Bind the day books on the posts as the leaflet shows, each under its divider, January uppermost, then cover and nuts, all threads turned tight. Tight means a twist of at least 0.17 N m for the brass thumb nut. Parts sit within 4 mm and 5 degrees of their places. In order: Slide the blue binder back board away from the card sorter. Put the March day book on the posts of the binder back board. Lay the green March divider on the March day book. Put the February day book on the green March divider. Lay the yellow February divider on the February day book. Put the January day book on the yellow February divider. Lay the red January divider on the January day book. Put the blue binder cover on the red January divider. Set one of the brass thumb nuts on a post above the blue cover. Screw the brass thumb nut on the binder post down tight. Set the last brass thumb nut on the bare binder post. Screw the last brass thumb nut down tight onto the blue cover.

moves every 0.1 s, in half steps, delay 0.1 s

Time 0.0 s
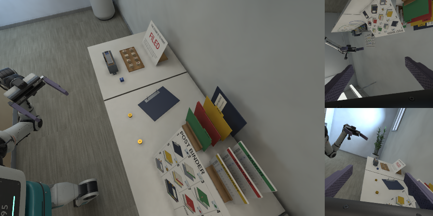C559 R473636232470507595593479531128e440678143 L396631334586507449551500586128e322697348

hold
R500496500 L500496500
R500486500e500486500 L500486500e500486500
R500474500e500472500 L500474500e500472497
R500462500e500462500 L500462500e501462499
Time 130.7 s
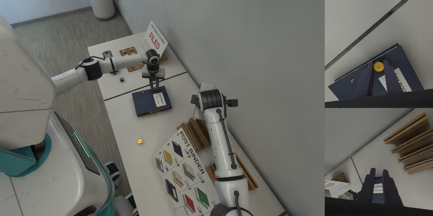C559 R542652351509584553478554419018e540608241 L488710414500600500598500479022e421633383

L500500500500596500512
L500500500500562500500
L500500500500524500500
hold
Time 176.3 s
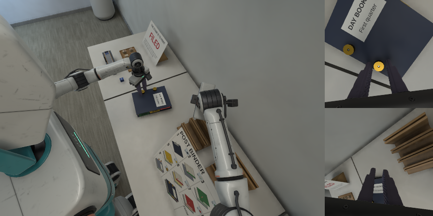C559 R542652351509584553478554419018e540608241 L469710408501600500451500413034e399651381

L500500500
hold
hold
hold
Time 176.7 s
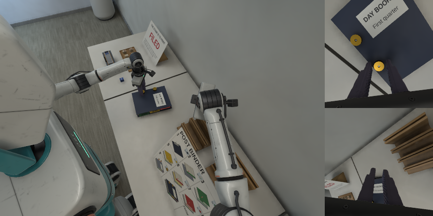C559 R542652351509584553478554419018e540608241 L469710408500600499474500403034e400653380

L500500500
hold
hold
L500500500501542498500
L500500500501586498500
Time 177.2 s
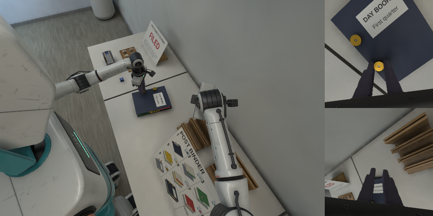C559 R542652351509584553478554419018e540608241 L469710408500600499474500403022e400653380

L500500500502602501500
L500500500503604500500
L500500500501604498500
L500500500500604500500
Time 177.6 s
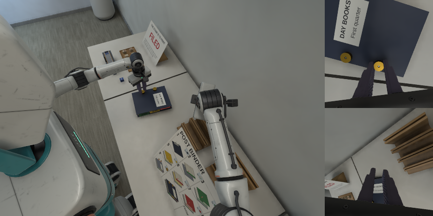C559 R542652351509584553478554419018e540608241 L469710408500600500417500444022e398649383

L500500500500604500500
L500500500500606500500
L500500500500606500500
L500500500500604500500e498492506
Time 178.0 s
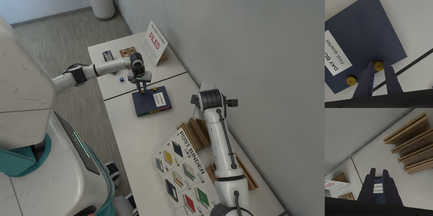C559 R542652351509584553478554419018e540608241 L469710408500600500402500519022e397645386

L500500500500604500500
L500500500500604500500
L500500500500604500500
L500500500500606500500
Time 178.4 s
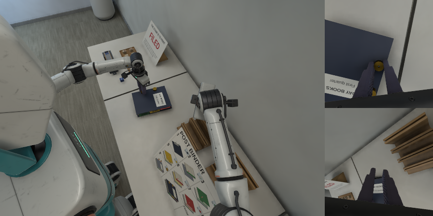C559 R542652351509584553478554419018e540608241 L469710408500600500445500583022e397643387

L500500500500606500500
L500500500500604500500
L500500500500604500500
L500500500501606498500
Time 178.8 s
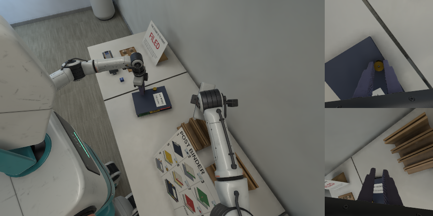C559 R542652351509584553478554419018e540608241 L469710408500600500521500598022e397639389

L500500500501606498500
L500500500500604500500
L500500500500604500500
L500500500500598500512
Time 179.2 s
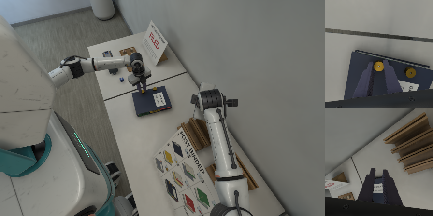C559 R542652351509584553478554419018e540608241 L469710408500600500584500553022e396637390

L500500500500562500500
L500500500500524500500
hold
hold
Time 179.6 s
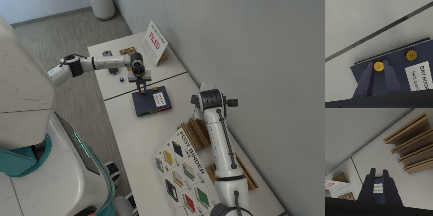C559 R542652351509584553478554419018e540608241 L469710408500600500600500508022e396635391

hold
hold
hold
L500500500500456500500
L500500500500410500500
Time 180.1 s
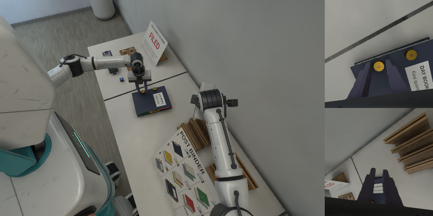C559 R542652351509584553478554419018e540608241 L469710408500600500599500512034e396635391

L500500500500396500500e501516493
L500500500500396500500
L500500500500396500500
L500500500500396500500
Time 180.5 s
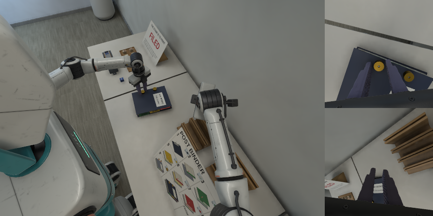C559 R542652351509584553478554419018e540608241 L469710408500600500562500579034e396638389

L500500500500396500500
L500500500500404500466
L500500500500442500500
hold
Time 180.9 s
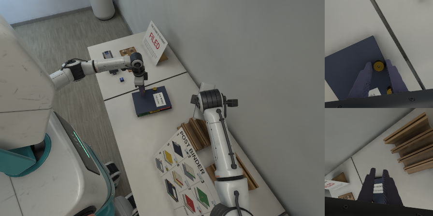C559 R542652351509584553478554419018e540608241 L469710408500600500495500600034e396640388

L500500500
hold
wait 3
L500500500500522500500
L500502500500546500500
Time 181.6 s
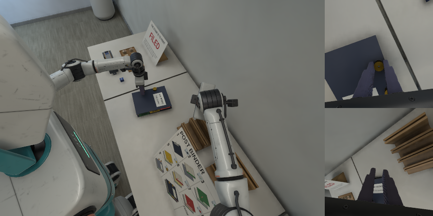C559 R542652351509584553478554419018e540608241 L469710408500600500492500600022e396640388

L500502500500556500500
L500502500500556500500
L500504500500556500500
L500504500500556500500
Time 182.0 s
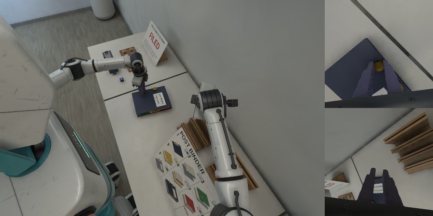C559 R542652351509584553478554419018e540608241 L469710408500600500530500595022e396639389

L500504500500558500500
L500506500500558500500
L500506500501556498500
L500506500501556498500
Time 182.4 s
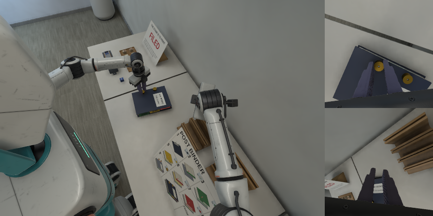C559 R542652351509584553478554419018e540608241 L469710408500600500567500574022e396637390

L500508500500558500500
L500508500500558500500
L500508500500566500500
L500508500500576500500
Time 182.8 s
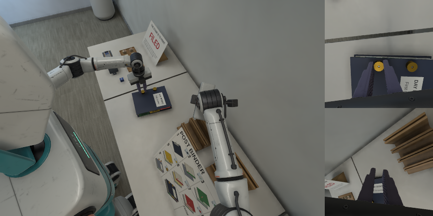C559 R542652351509584553478554419018e540608241 L469710408501600500592499539022e396636390

L500508500500580500500
L500508500502582501500
L500508500502582501500
L500506500500576500500
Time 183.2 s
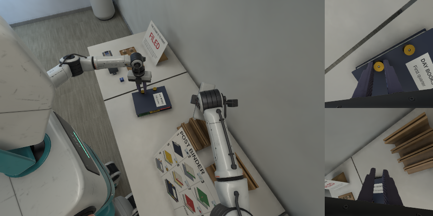C559 R542652351509584553478554419018e540608241 L469711408500600500599500483024e396634391

L500506500500548500500
L500504500
hold
hold
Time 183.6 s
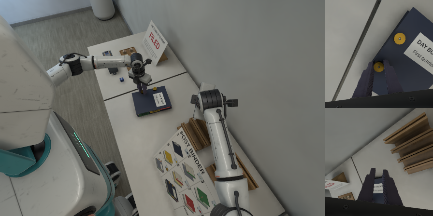C559 R542652351509584553478554419018e540608241 L469711408500600500586500449024e396634391

L500500500500500500511
L500496500500500500516
L500494500
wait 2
L498496499
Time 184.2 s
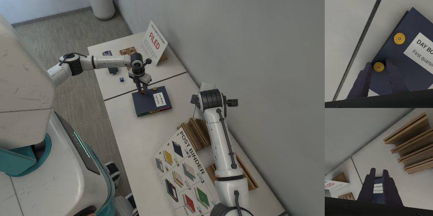C559 R542652351509584553478554419018e540608241 L469710408500600500586500449040e396633391

L500478500
L499454502501500498500e491490505
L493442505508498494500
L485442509516498487500
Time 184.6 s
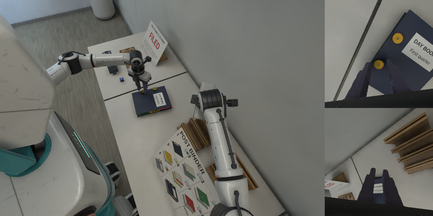C559 R542652351509584553478554419018e540608241 L469705408501600501586500449040e395632392

L481446510522500482500
L476448511525500479500
L472444509525500479500
L469440506525502482500
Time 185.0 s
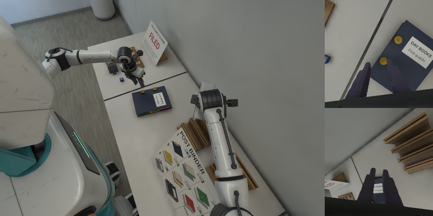C559 R542652351509584553478554419018e540608241 L465693410514598517586497449040e381627394

L475446503521502484500
L484460500516500487500
L492480501508498494500
L497494500
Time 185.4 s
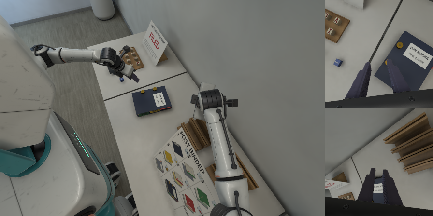C559 R542652351509584553478554419018e540608241 L460681411526591532585495448040e367623393

hold
hold
hold
hold
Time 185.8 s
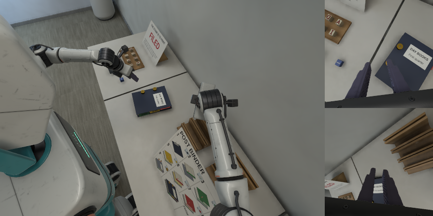C559 R542652351509584553478554419018e540608241 L459681411526591533585494448040e367622393

hold
hold
hold
hold
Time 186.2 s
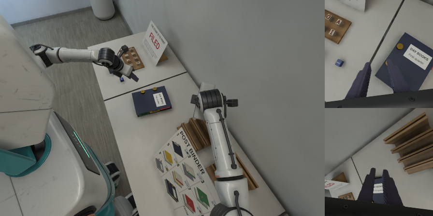C559 R542652351509584553478554419018e540608241 L459681411526591533585494448040e367622393

done
